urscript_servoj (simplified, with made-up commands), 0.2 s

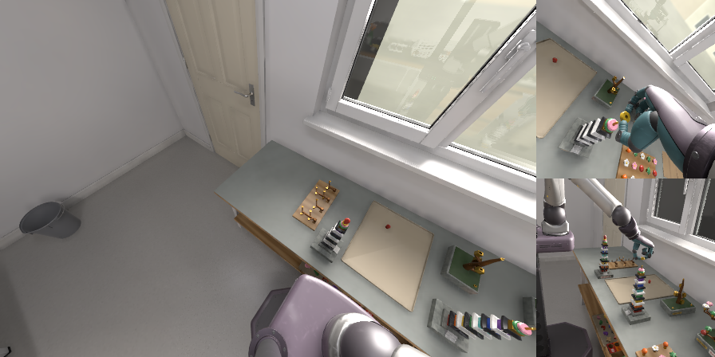R joints 90 41 40 99 20 25 -76, 411 -395 325, 6 -3 -100, 100 -7 6, 8, tips 19 31 106, 18 62 108, 6 45 63, -10 43 56, -22 42 51. Torso joints 776. Base. Camera 0 196 933, 48 37 -80, 61 -79 0
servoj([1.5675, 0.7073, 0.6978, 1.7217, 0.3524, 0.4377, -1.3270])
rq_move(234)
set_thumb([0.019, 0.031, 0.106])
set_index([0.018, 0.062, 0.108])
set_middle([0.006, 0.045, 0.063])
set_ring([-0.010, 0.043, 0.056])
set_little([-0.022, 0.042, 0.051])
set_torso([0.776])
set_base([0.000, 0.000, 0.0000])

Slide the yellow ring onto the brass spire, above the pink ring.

servoj([1.5716, 0.7403, 0.6970, 1.7208, 0.3464, 0.4168, -1.3461])
rq_move(255)
set_thumb([0.019, 0.034, 0.105])
set_index([0.019, 0.057, 0.105])
set_ring([-0.010, 0.042, 0.056])
